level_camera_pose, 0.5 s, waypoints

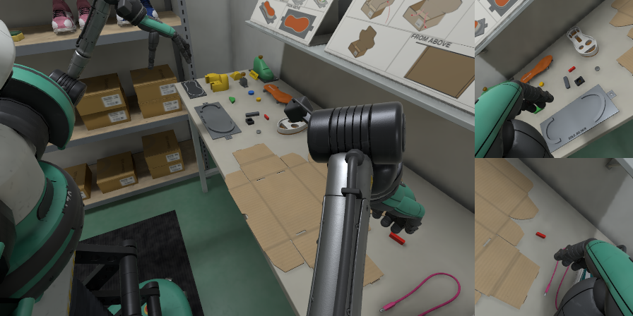R 166 330 224, -9 99 -5, 91 11 41, 96, tips 15 -12 123, 21 106 124, 4 106 125, -13 107 122, -28 104 102. L -221 259 787, 0 100 0, -93 0 -38, 96, tips 15 12 123, 21 -106 124, 4 -106 125, -13 -107 122, -28 -104 102. Base. Camera 1371, -2 64 77, 100 4 0
R542582306491599495591511541096t500500500i500500500m500500500r500500500l500500500 L445565447500600500407500462096t500500500i500500500m500500500r500500500l500500500 B500500500

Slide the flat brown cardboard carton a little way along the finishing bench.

L484579419494599484408488462096
